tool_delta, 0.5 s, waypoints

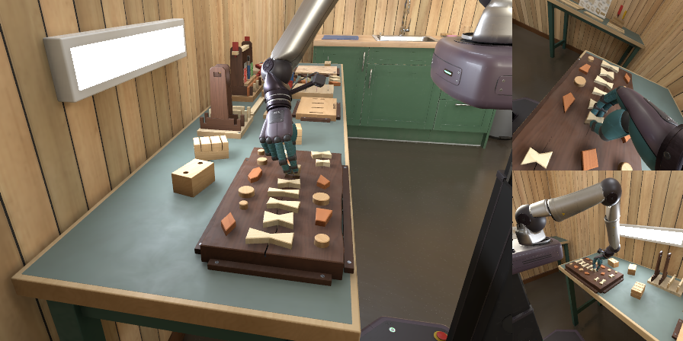R 83 362 776, 24 97 -10, -27 -3 -96, 8, tips 15 36 124, 23 59 125, 7 59 125, -10 42 56, -22 42 51. Base. Camera 429, 0 43 90, 100 1 0

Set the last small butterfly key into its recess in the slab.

R497499511500500500492t500512496i499494497m499493497r500500500l500500500 B499500500
